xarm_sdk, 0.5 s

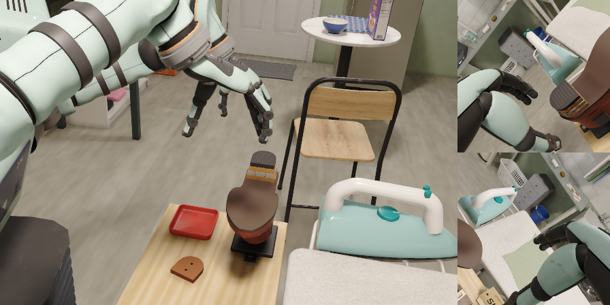R 542 -183 383, 0 0 -100, 100 0 0, 81, tips 13 -10 103, 18 89 104, 3 90 105. L 587 91 279, -1 1 -100, -98 20 1, 56, tips 13 -6 105, 18 -75 105, 4 -75 105. Base. Camera 510 -736 673, 6 86 -50, 100 -4 5
right.set_servo_cartesian([542.0, -182.9, 383.1, -179.9, 0.0, 90.0])
right.set_gripper_position(850)
right.move_thumb(12.6, -10.3, 103.3)
right.move_index(17.8, 89.0, 104.3)
right.move_middle(3.4, 89.6, 105.3)
left.set_servo_cartesian([587.3, 90.9, 279.2, 179.3, 0.2, -101.7])
left.set_gripper_position(595)
left.move_thumb(12.8, -5.8, 104.6)
left.move_index(17.7, -74.8, 105.2)
left.move_middle(3.5, -74.9, 105.3)
base.move(0.0, 0.0, 0.0)

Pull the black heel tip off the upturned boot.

right.set_servo_cartesian([541.9, -183.6, 382.7, -179.8, 0.0, 90.0])
left.set_servo_cartesian([637.2, 53.8, 236.8, 179.9, 0.1, -105.1])
left.set_gripper_position(635)
left.move_thumb(12.9, -3.5, 104.2)
left.move_index(17.7, -76.0, 104.9)
left.move_middle(3.5, -75.8, 105.3)
base.move(0.1, 0.1, 0.0)
